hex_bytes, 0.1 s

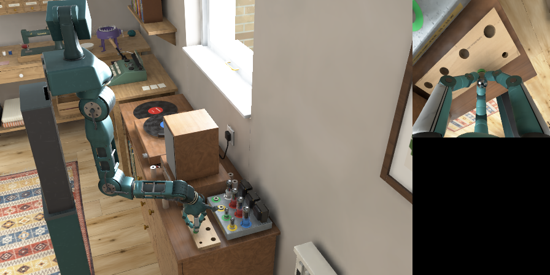R -76 1251 1330, 0 100 0, -76 0 -65, 14, tips 0 -14 152, 14 8 152, -13 7 152. Base. Camera 1295, -1 52 85, 100 2 0

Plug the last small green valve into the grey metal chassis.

8008007B7800800800D788007F680E8008008007F380680C800800800
